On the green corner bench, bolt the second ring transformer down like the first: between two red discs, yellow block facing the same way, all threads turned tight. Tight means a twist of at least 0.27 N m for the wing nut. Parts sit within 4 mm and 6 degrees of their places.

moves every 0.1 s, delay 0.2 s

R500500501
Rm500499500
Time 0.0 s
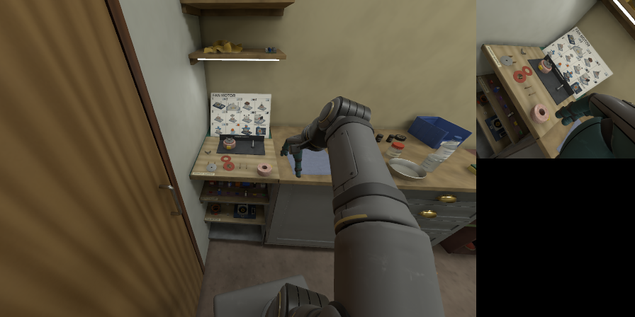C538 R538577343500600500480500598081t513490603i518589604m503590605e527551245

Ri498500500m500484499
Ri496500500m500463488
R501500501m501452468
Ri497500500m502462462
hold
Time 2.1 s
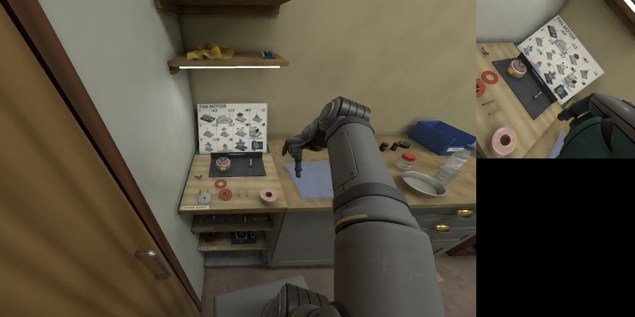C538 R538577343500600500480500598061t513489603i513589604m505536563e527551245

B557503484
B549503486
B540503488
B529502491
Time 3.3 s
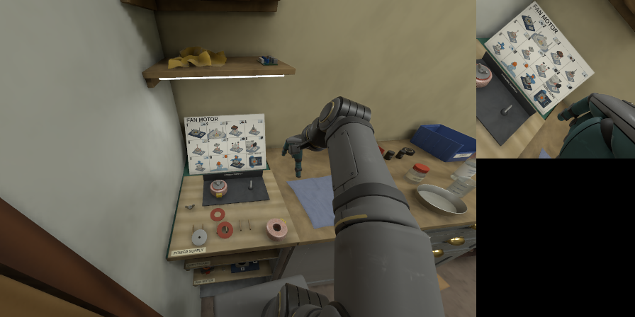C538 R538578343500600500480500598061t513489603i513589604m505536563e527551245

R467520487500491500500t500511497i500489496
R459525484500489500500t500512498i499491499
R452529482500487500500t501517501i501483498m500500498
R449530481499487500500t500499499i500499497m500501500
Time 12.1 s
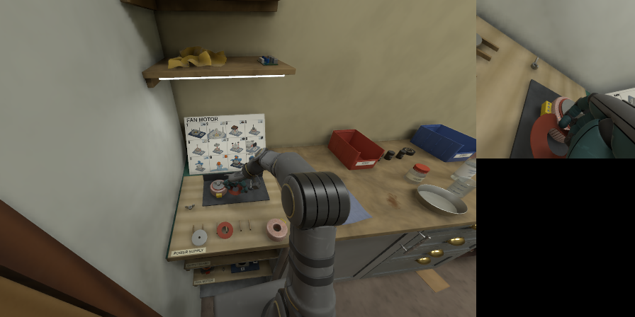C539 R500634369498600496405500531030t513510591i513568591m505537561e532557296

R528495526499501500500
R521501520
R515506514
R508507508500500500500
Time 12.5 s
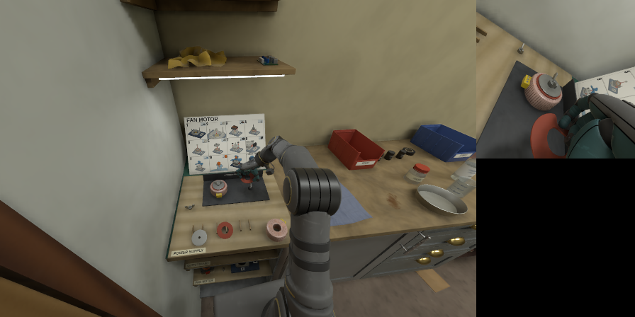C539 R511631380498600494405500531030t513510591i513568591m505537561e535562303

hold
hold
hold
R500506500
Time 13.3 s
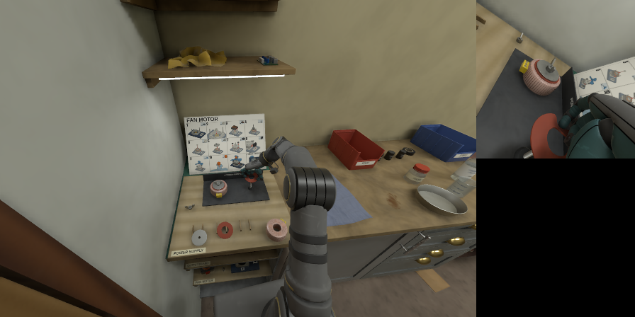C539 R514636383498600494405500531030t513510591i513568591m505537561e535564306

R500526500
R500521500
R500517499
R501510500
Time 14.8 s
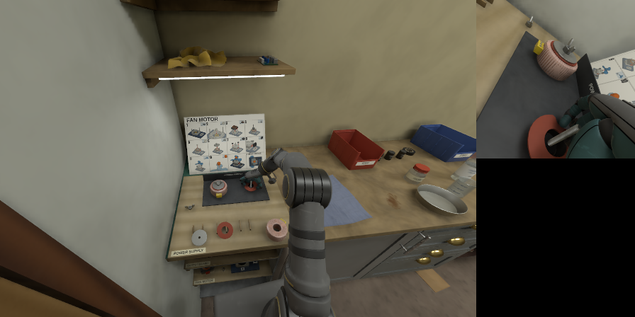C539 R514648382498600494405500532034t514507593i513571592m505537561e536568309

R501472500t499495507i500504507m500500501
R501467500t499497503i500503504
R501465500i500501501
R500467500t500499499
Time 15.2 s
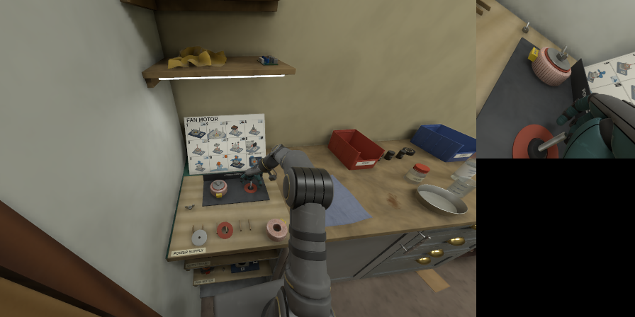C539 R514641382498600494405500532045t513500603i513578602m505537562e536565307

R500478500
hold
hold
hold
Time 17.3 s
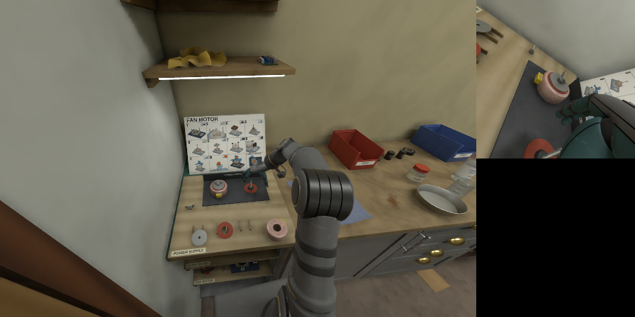C539 R519631369499600496404500527081t513490603i518589604m504589606e537556294

R523501441501494500500
R522501443501494500500
R521500447501495500500
R519500453501496499500
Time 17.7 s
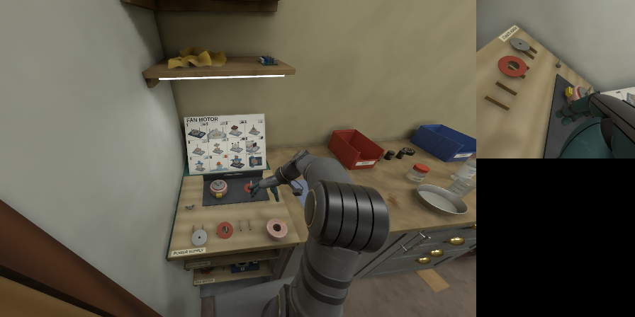C538 R527631348499600498402500521081t513490603i518589604m504589606e536550279

R516500460500496499500
R513500468500496500500
R510500475500497500500
R506500485
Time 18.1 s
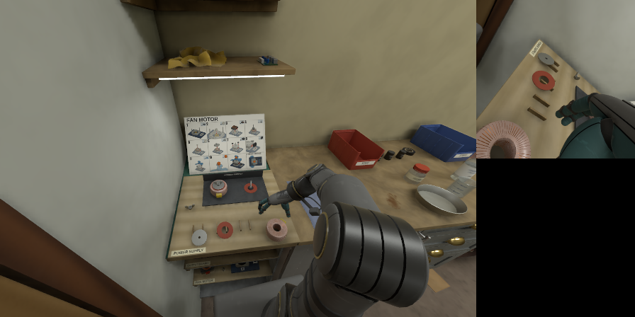C538 R533631333500600500401500516081t513490603i518589604m504589606e534548268

hold
hold
R501500501
hold
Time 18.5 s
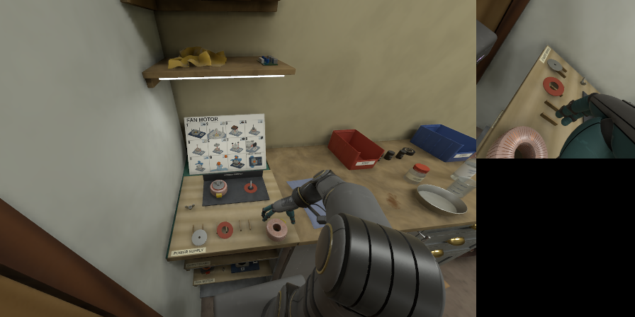C538 R535631329500600500401500514081t513490603i518589604m504589606e534548265

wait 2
R500508500
R500517500
R500524500
R500524501
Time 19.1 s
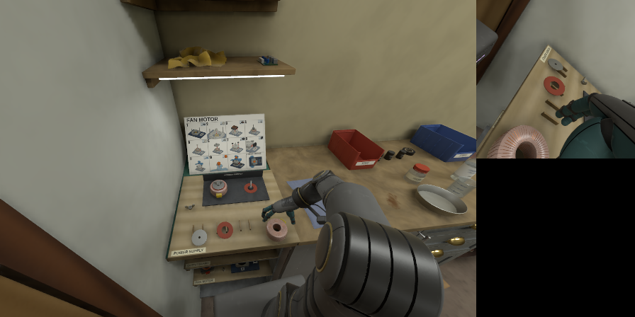C538 R535634329500600500401500514081t513490603i518589604m504589606e534548266

R501522501
R501519500t500507501i500493501m500498499
R500515500t500509501i500491501m500496499
R500511500i500492501m500496500
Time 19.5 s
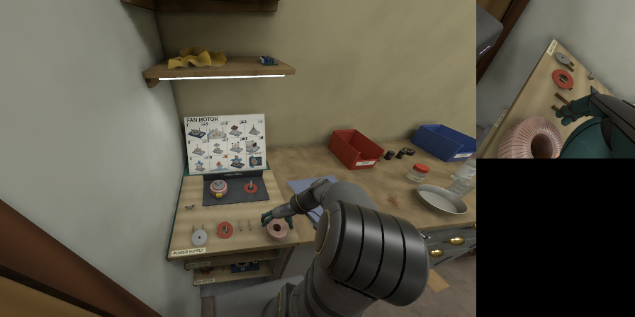C538 R535642329500600500401500514081t513491604i518588604m504589605e536549271

R500507501t500506500i500494500m500494500
Rt500501500i500499500m500494500
hold
Rt500503500i500496501m500499500
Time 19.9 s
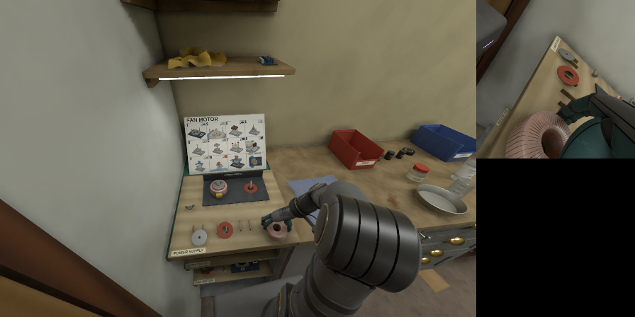C538 R535645329500600500401500514073t513497604i518582605m504583605e536549273

Rt500518501i499487502m500496501
Rt501534498i499477500m500491500
Rt502544494i499470499m500486500
hold
Rt503543493i499471498m500486499
hold
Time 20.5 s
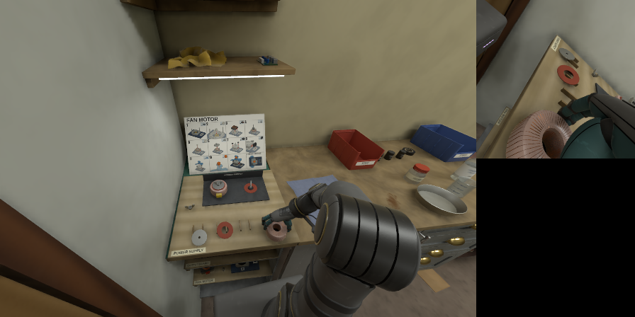C538 R535645329500600500401500514069t512499604i518581605m503580605e536549273

hold
R499494502
R498488505500502500500
R495482513500512500500
R493480520500524500500
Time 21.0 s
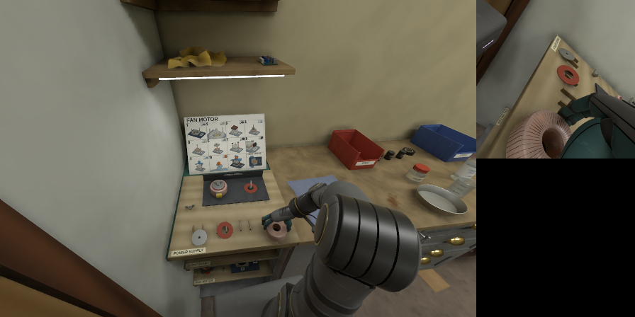C539 R534644329500600500401500515069t513499604i518581605m503581605e536549272

R490481526500534500500
R489481529500538500500
R488482531500539500500
R487484532501540500500
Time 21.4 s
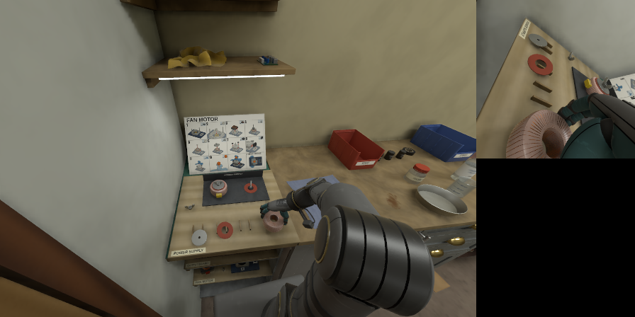C539 R532638336500600499410500543069t513499604i518581605m503581605e534548268

R487486533501540500500
R488487533501540500500
R488487533500540500500
R488487533501540500500
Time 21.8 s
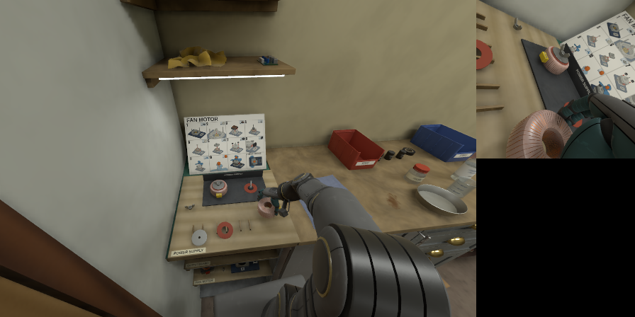C538 R527633349500600499445501584069t513499604i518581605m503581605e531548262

R488487531501537500500
R488487529501534500500
R489488527501532500500
R489489527501532500500
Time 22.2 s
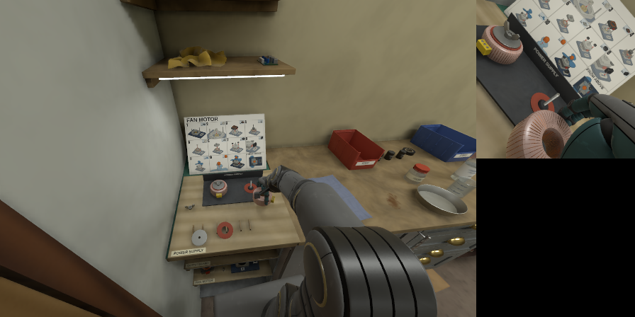C539 R523630359500600498488502599069t513499604i518581605m503581605e529548264

R489489528501533500500
R489488530501536500500
R490487532502538500500
R489489533502539500500e515515553
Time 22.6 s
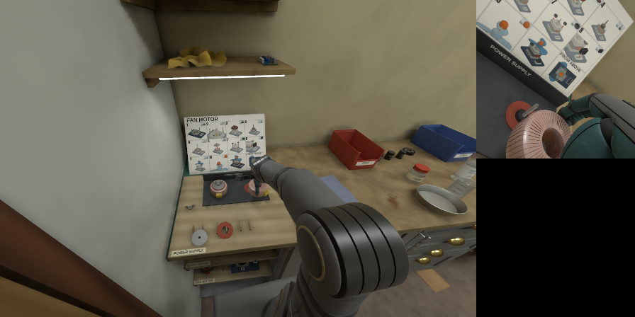C539 R519627369500600498528502596069t513499604i518581605m503581605e532549274

R490493531502537499500
R491499525501532499500
R494504518501525500500
R496504509500515500500
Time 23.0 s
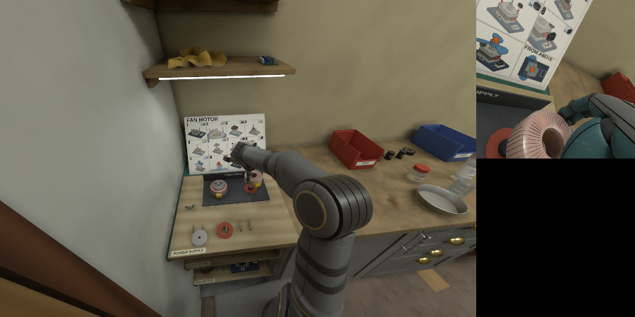C539 R515625379500600500567500574069t513499604i518581605m503581605e535555292

R499501504500507500500
hold
R501498499
hold
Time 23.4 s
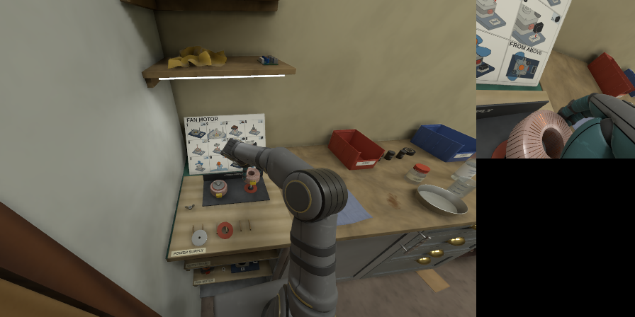C539 R514627382500600500577500564069t513499604i518581605m503581605e534558298

R501499499
R501505499
R501512499
R500518500
R500520500
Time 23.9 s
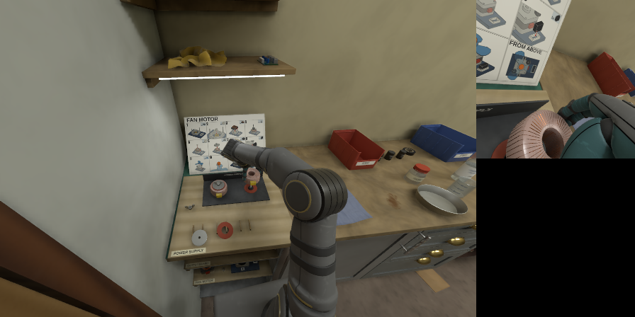C539 R514628382500600500576500564069t513499604i518581605m503581605e534559298

R500520500
R501518499
R500515500
R501513499t501542493i499470498m502486499
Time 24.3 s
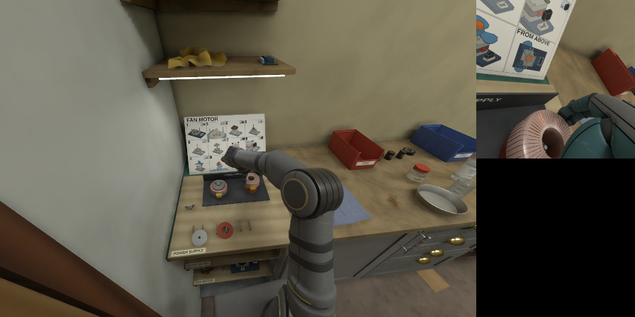C539 R514636382500600500576500564069t513499604i518581605m503581605e534560301

R501509500
R501506500
hold
R500500499
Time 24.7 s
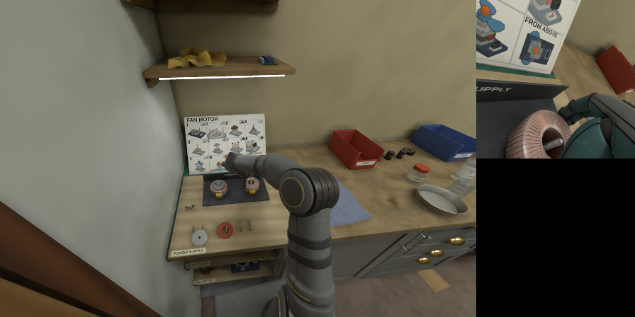C539 R514641382500600500576500565069t512500604i518581605m504581605e533562302

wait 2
R500500500t503532497i499477500m500489500
Rt501511501i499492501m500496500
Rt500499500i500501500m500501500
R500498500t500499500i500501500m500501500
R500490500t500499500i500501500m500502500
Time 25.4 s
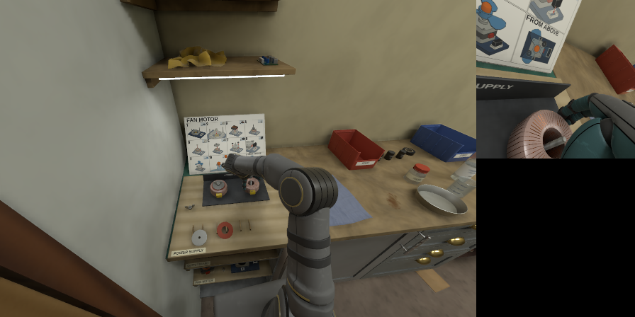C539 R514642382500600500576500564071t511499604i518582605m504582605e533562303

R500480500t500498500i500502500m500502500
R501470500t500495500i500505500m500505500
R501468500t501492499i500506499m500506500
R501477500
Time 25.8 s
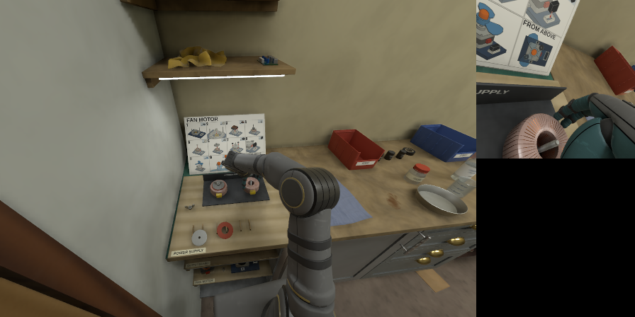C539 R514636382500600500576500565078t511495604i518586605m504585605e533560301

R501488500t502497499i499500500m500502500
hold
hold
hold
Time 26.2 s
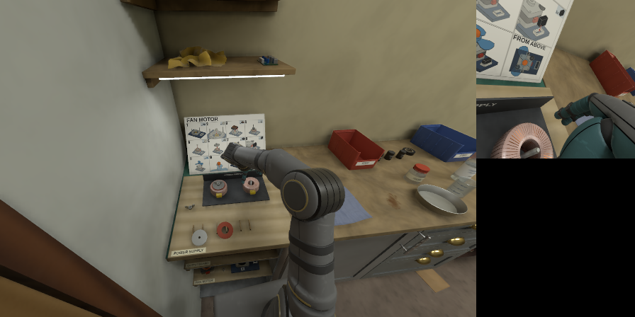C539 R514630382500600500576500564081t512490603i518588605m503590605e533559299

hold
Rm500499500
Ri499500500m500487500
Ri497500499m500460487
Ri496500499m501453471
Rm502462460
Ri498502499m502482468
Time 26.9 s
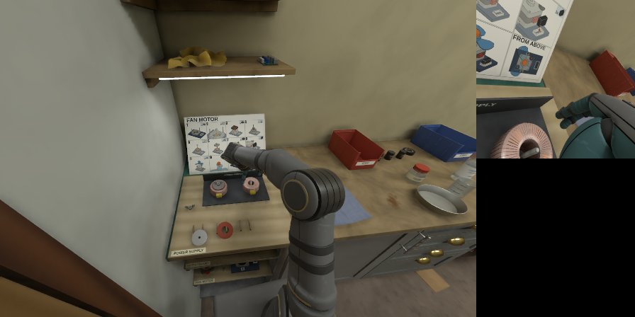C539 R514630382500600500576500564074t513490603i516588605m503564601e533559299

hold
hold
Rm500500498
Rm500500499
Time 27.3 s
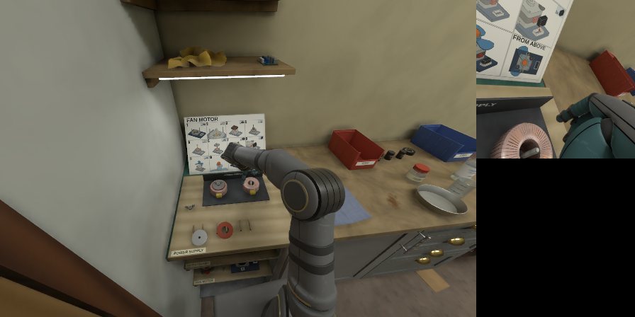C539 R514631382500600500576500564059t513489603i513586605m505537564e533559299

R498500496t500509500i500495500e503499499
R493501487499499501500t500510498i500495500
R487502477499498502500t500510497i500495499
R482502467498497503500t500506496
R478502459497496503500
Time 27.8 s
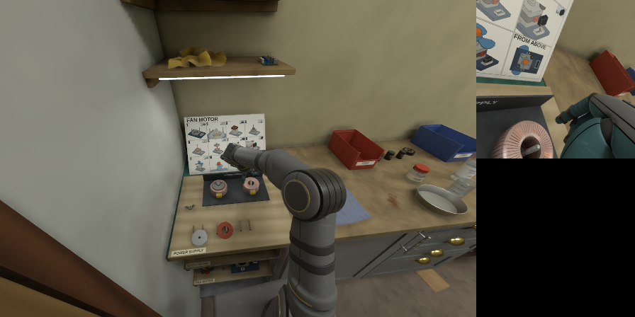C539 R512631379500600499576501565048t513498603i513580607m505537563e534557297

R474503452496495504500i500498495
R471503448496495504500t500504499i500496500m500500499
R470504446496495504500t500500499i500499497
R470504445496495504500t497499500i499500497
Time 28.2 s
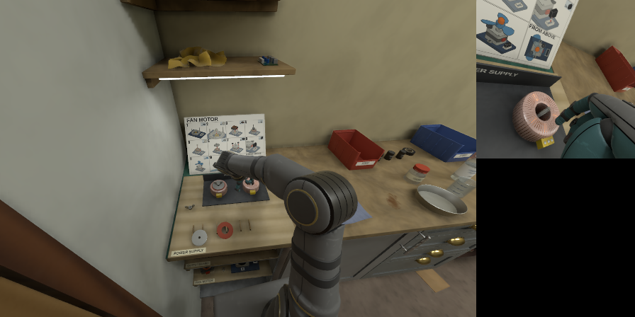C539 R504632364496600496572506569043t513502599i513578603m505537563e531552286

R470504445495494504500t498498500
R471504447495495504500t500499500m500500501
R472503450495495503500
R475503455496496503500
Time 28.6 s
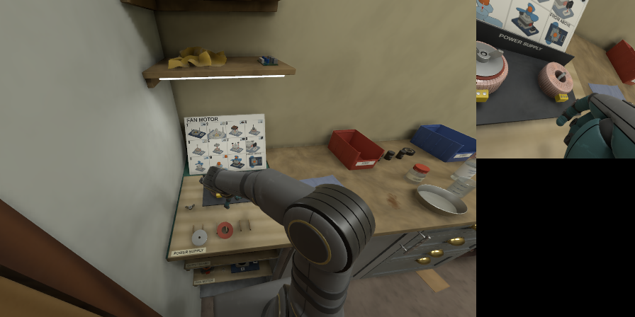C538 R493633345491599491567512573042t511502599i512577600m505537562e527549273

R478502461497496503500
R482502468497496503500
R486502474497497502500
R491501482
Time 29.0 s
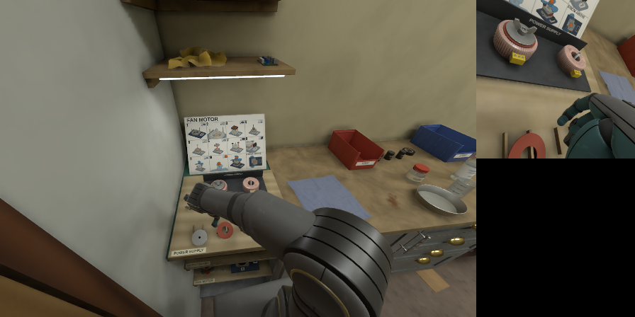C538 R485635330489599487563517575042t513502599i512577600m505537563e526548265

R495500491
hold
R500500501
hold
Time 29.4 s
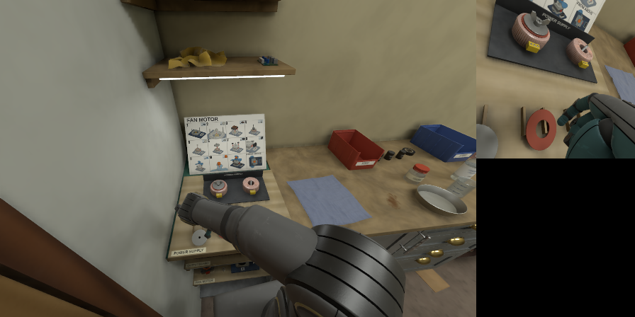C538 R481635322488598485561520577042t513502599i512577600m505537563e525548261

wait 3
R501500501
hold
hold
R500506502
R499513503
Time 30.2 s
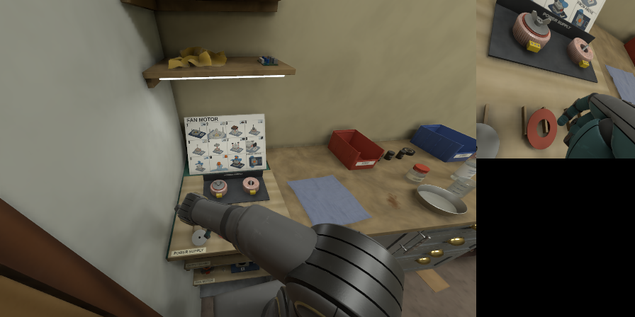C538 R481635322488598485561520577042t513502599i512577600m505537563e525548261

R498520504
R497522503
R497522501
R498519500
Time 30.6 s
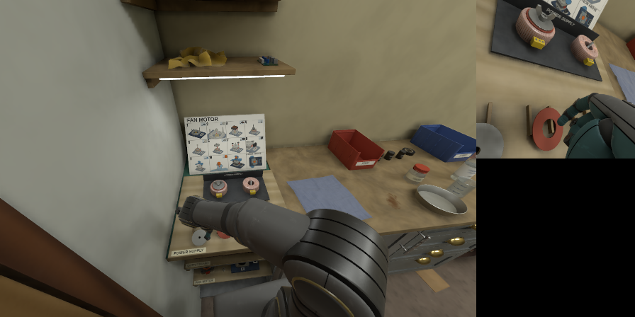C538 R480641323488598484561520577042t513502599i512577600m505537563e525549269

R498516499
R499513498
R500508496
R501503494
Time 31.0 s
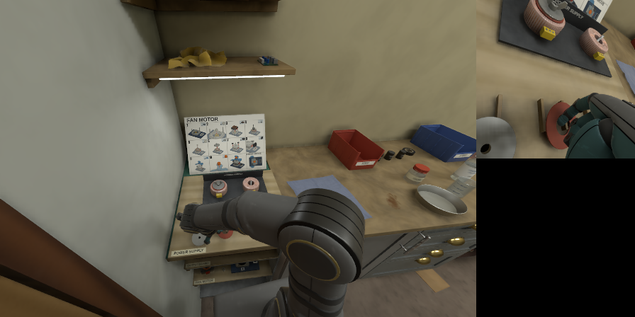C538 R479647323488598484561520577042t513502599i512577600m505537563e526550276

R502500491
R502500489
R502500486
R502500484
